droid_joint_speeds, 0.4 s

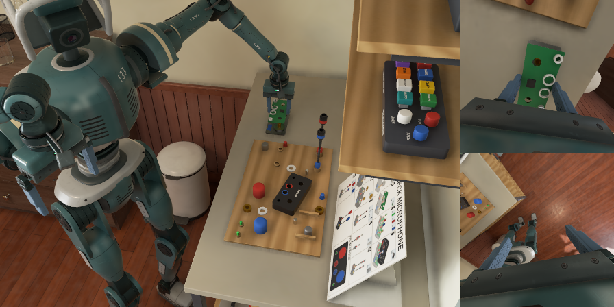R joints -8 131 41 110 -41 98 -138, 321 -265 534, 0 0 -100, 0 -100 0, 110. L joints 54 97 -101 81 -75 44 91, 224 640 65, 0 1 -100, -92 -40 0, 61. Torso joints 500. Base. Camera 931 -518 1152, -46 55 -69, 80 59 -6

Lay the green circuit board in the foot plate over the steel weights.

[0.00, 0.00, 0.00, 0.00, 0.00, 0.00, 0.00, 0.00, -0.01, 0.00, -0.01, 0.00, 0.01, -0.01, -0.01, 0.52, 0.000, 0.000, 0.000, 0.000]
